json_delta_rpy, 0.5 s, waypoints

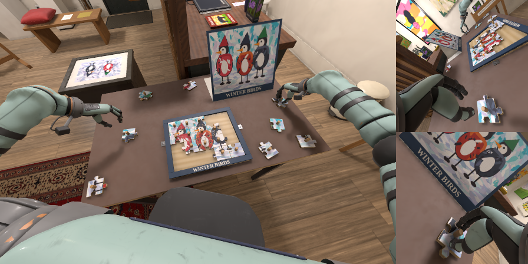R 677 -312 23, 0 0 -100, 90 43 0, 27, tips 13 20 105, 20 59 106, 5 59 105. L 368 387 113, 0 0 -100, -76 64 0, 26, tips 13 -20 105, 20 -58 106, 5 -59 106. Camera 143 -6 530, 48 12 -87, 18 -98 -4

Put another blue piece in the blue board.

{"right": {"position": {"x": 0.4, "y": 0.0, "z": 0.1}, "grip": 0.12, "thumb": {"thumb_x": 0.1, "thumb_y": 9.4, "thumb_z": -0.8}, "index": {"index_x": 0.0, "index_y": -9.2, "index_z": -0.6}, "middle": {"middle_x": 0.0, "middle_y": -8.9, "middle_z": 0.1}}, "left": {"position": {"x": 0.3, "y": -0.1, "z": 0.0}, "thumb": {"thumb_x": 0.2, "thumb_y": 0.2, "thumb_z": 0.0}, "index": {"index_x": 0.0, "index_y": 0.1, "index_z": 0.0}, "middle": {"middle_x": 0.0, "middle_y": -0.1, "middle_z": 0.0}}}
